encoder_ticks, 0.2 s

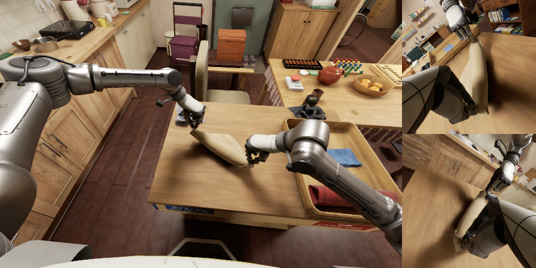R joints 17 48 -32 139 52 -75 5, 459 -165 93, 0 0 -100, 51 86 0, 0, tips 17 42 134, 19 54 135, 7 49 67, -11 47 60. L joints 76 46 -84 92 116 -49 -55, 621 68 93, 0 0 -100, 21 98 0, 0, tips 17 -42 134, 18 -56 136, 7 -48 68, -11 -47 60. Torso joints 744. Base. Camera 132 4 637, 63 4 -78, 7 -100 0
2236,2598,1688,3633,2641,1192,2102,0,17,42,134,19,54,135,7,49,67,-11,47,60,2918,2566,1097,3100,3372,1490,1428,0,17,-42,134,18,-56,136,7,-48,68,-11,-47,60,744,0,0,2048

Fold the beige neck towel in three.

2212,2580,1659,3642,2593,1195,2107,0,21,79,115,26,17,113,7,48,68,-11,47,60,2904,2583,1080,3132,3359,1516,1430,0,22,-80,114,26,-19,114,7,-48,68,-11,-47,60,746,0,0,2048
